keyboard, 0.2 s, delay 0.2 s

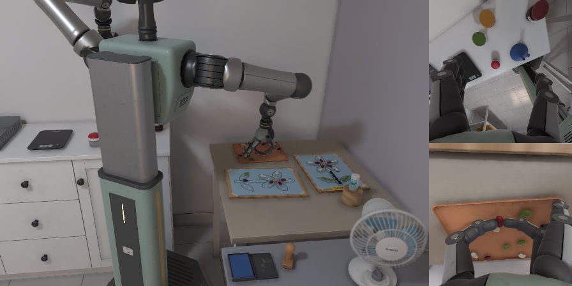R 246 807 1525, -3 100 0, -99 -3 -16, 8, tips 0 -14 129, 23 91 138, 0 12 130, -23 90 139. L -509 412 1702, 0 100 0, 91 0 -42, 126, tips 0 76 145, 23 -74 147, 0 -74 147, -23 -74 147. Base. Camera 839, 1 44 90, 100 -1 0

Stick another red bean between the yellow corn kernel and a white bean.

R> d10 f1 s39 e5 j1 x8 index 0 -2 1 ring 0 -2 1
